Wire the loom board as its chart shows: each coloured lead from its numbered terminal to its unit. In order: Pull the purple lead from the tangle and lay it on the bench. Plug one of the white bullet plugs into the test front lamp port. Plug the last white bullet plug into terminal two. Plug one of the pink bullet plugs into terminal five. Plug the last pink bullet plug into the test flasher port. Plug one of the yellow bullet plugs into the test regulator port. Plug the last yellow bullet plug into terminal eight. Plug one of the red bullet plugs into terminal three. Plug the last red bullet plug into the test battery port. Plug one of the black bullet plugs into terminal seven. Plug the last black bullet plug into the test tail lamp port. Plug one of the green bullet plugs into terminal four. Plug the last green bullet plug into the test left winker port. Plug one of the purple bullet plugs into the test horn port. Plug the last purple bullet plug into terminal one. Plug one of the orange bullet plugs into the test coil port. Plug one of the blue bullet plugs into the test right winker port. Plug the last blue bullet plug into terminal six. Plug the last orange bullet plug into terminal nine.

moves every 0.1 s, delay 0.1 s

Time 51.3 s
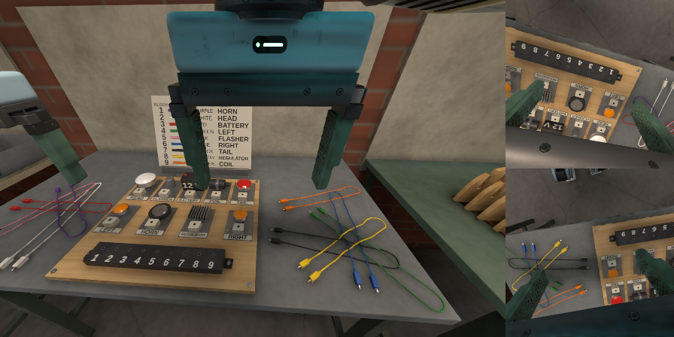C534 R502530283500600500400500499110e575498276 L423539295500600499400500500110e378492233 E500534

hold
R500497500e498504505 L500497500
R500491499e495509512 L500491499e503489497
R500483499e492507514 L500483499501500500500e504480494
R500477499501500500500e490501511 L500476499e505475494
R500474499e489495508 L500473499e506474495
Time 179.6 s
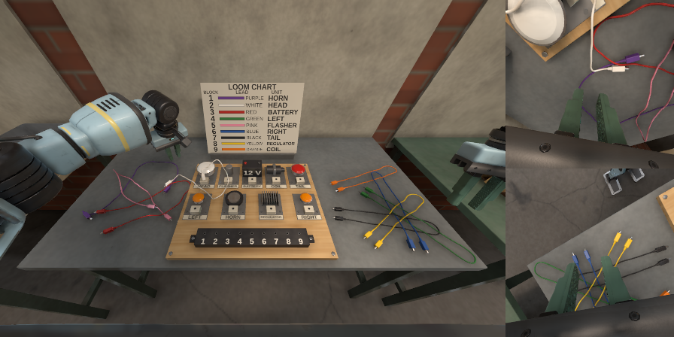C544 R616581300491596472404500529030e641533241 L428607370478596516429496430018e401551293 E500545

L505534501503479505500
L503531501502485504500
L501523501501492502500
L497519501
L494519501500499500500
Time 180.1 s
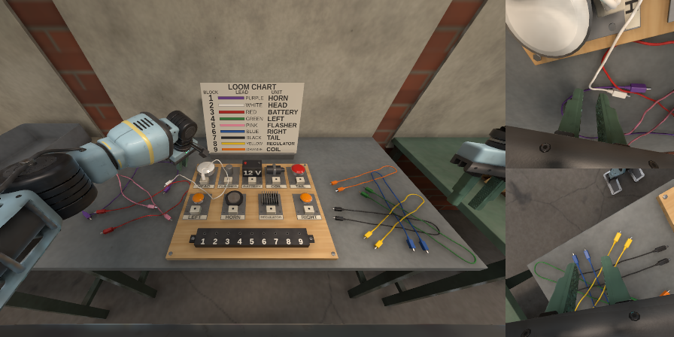C544 R616581300491596472404500529030e641533241 L429621371468594512452495413018e411559295 E500545

L492522503
L492525503
L493521502
L495515502
L496510502
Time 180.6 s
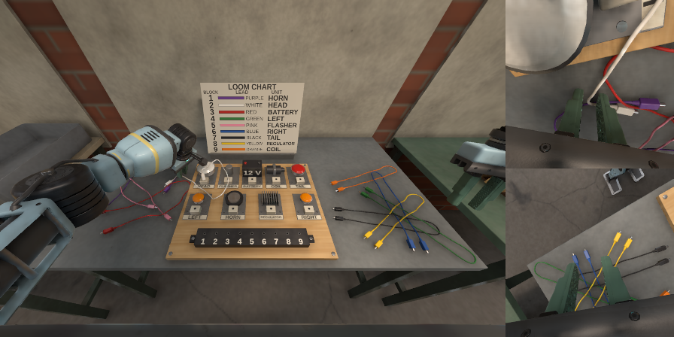C544 R616581300491596472404500529030e641533241 L425632372468594512452495412018e414565295 E500545

L497507501500500500482
L499504500
hold
hold
hold
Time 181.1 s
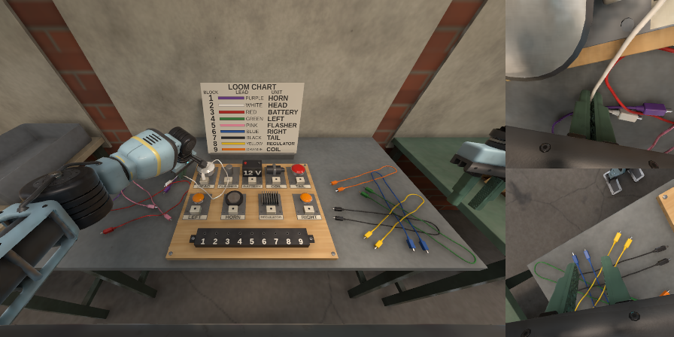C544 R616581300491596472404500529030e641533241 L425635372468594512452495412002e415566295 E500545

hold
L499489497e490491499
L499477493e481485497
L498466489e475482495
L499461486500500500500e474481494
L498457483500501500500e472479492
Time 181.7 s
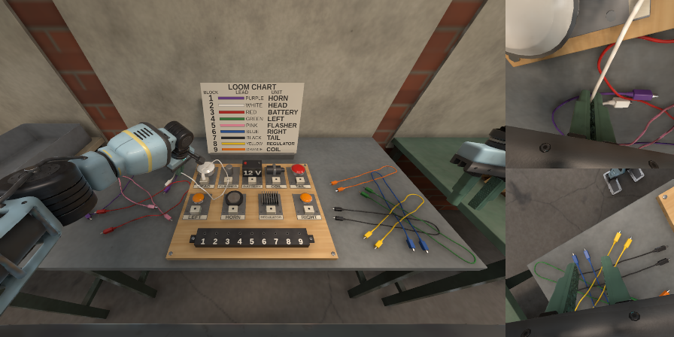C544 R616581300491596472404500529030e641533241 L424627370468594512452495412002e409562294 E500545

L498460479499502500500
L497469471499506500500
L496481463500510500500
L494491458500512500500
L494497457499514500500e464496473
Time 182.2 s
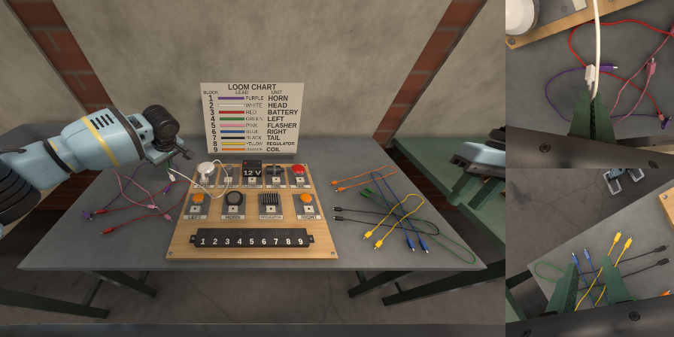C544 R616581300491596472404500529030e641533241 L423609356469594516444496417002e391554286 E500545

L495500456499515500500e467497472
L496501455499515500500e468497470
L496505456499513500500
L496510459499512500500
L496517466500509500500
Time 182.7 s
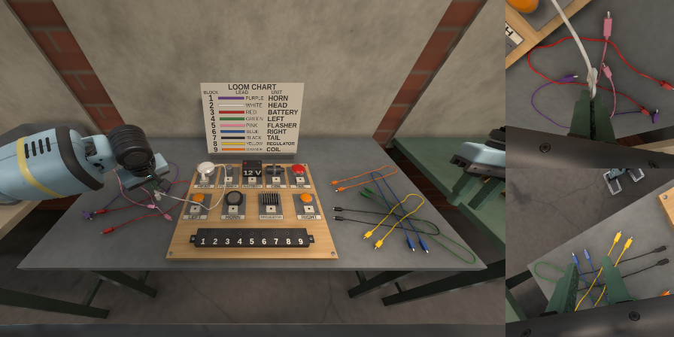C544 R616581300491596472404500529030e641533241 L420609333474594523425495434002e373552271 E500545

L497523473500505500500
L498527479499503500500
L498530482
L497530485
L498531485e497508493
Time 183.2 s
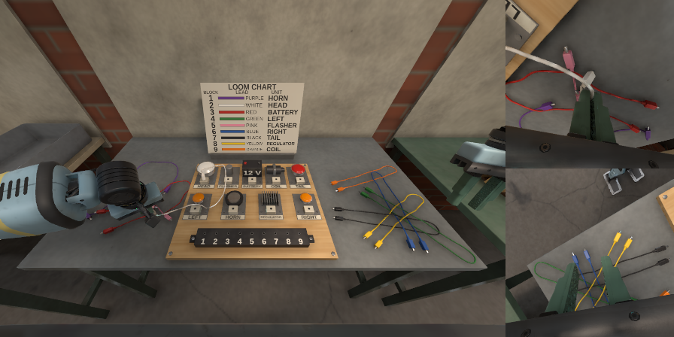C544 R616581300491596472404500529030e641533241 L418621319476594525419495442002e367557262 E500545

L498527487e498506495
L499522489500500500526
L499513493
hold
L500500500
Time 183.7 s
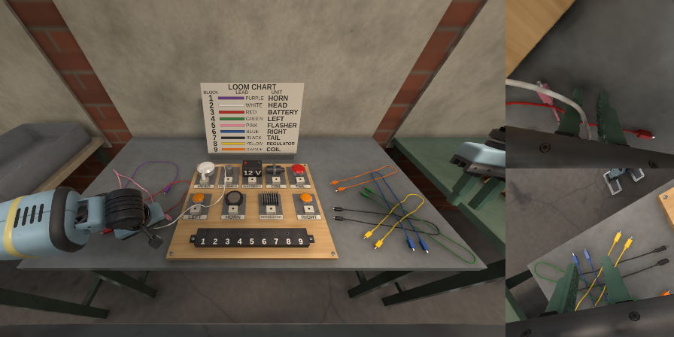C544 R616581300491596472404500529030e641533241 L417634312476594525419495442025e366561260 E500545

L501499500
L501492499
L502483498
L504473496
L506466495
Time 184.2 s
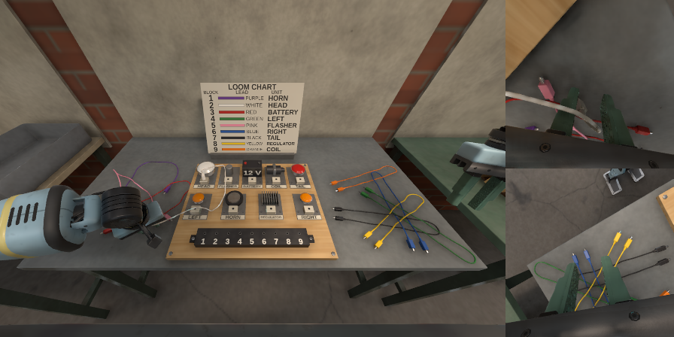C544 R616581300491596472404500529030e641533241 L417630312476594525419495442028e366560259 E500545

L506463495
L505464495e497484500
L504471495
L503479497
L502490499
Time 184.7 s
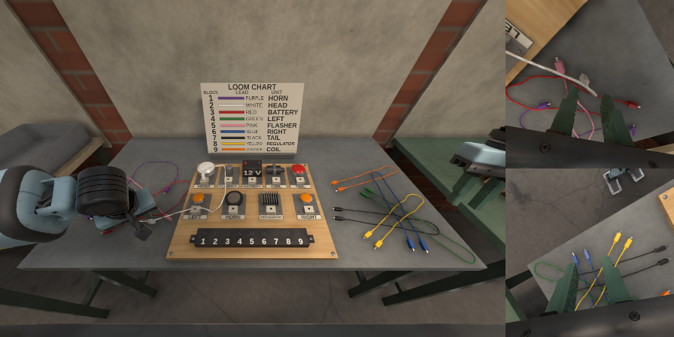C544 R616581300491596472404500529030e641533241 L420612309476594525419495442028e365553259 E500545

hold
L500500500
hold
hold
hold
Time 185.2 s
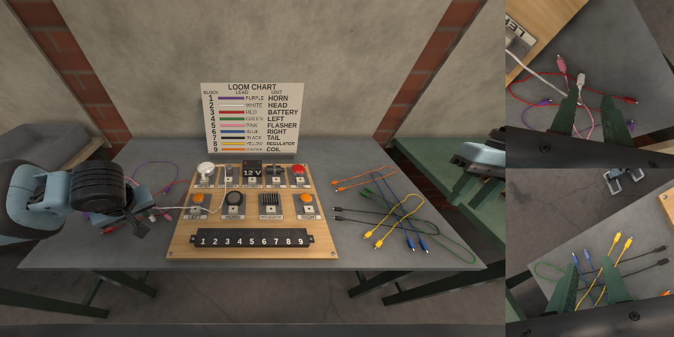C544 R616581300491596472404500529030e641533241 L420610309476594525419495442028e365552259 E500545

hold
hold
hold
hold
hold
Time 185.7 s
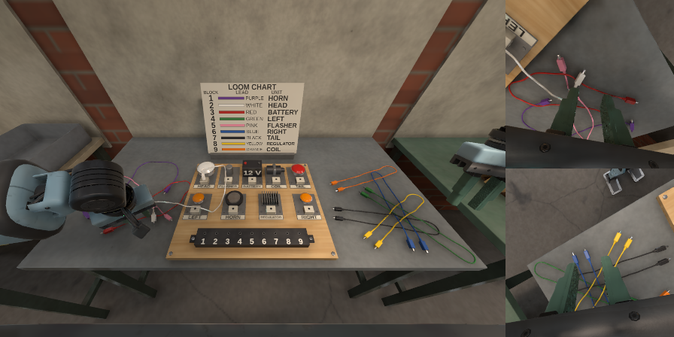C544 R616581300491596472404500529030e641533241 L420610309476594525419495442028e365552259 E500545

hold
hold
hold
hold
hold
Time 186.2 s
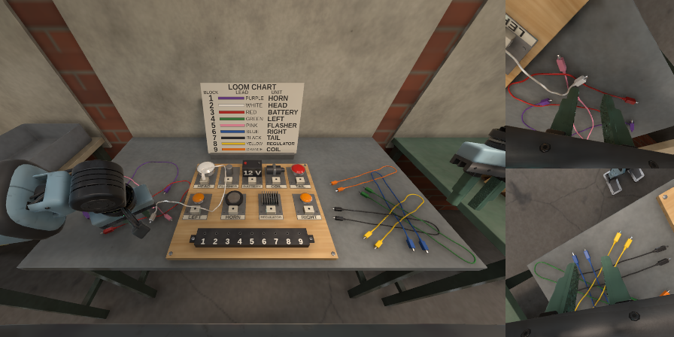C544 R616581300491596472404500529030e641533241 L420610309476594525419495442028e365552259 E500545

L500501502497502497500
L500503505494504494500
L498505509489507492500
L497506511484510490500
L497506513481512489500
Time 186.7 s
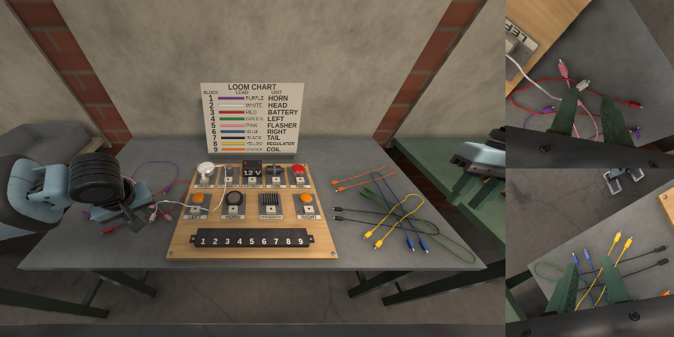C544 R616581300491596472404500529030e641533241 L420611311484597517415495448028e364552259 E500545

L497507513480513489500
L496506513479512490500
L496506513479512490500
L496506513478513491500
L495505512478513493500
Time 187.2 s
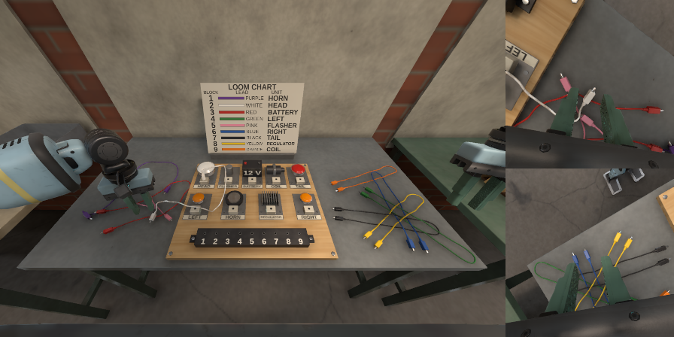C544 R616581300492596472404500529030e641533241 L418614318503598480405497469028e370554267 E500545

L494505512477512495500
L493506512477512496500e539506534
L494507510478511496500e544503535
L494507508481510497500e546501532
L496507505485508499500e543499526
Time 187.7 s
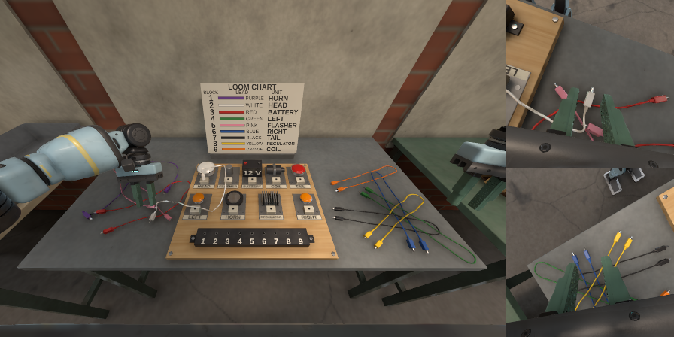C544 R616581300492596472404500529030e641533241 L416617324505580440400500492028e389557284 E500545

L497505504490506500500e536497520
L497502503495504501500e522496512
L498500502
hold
hold
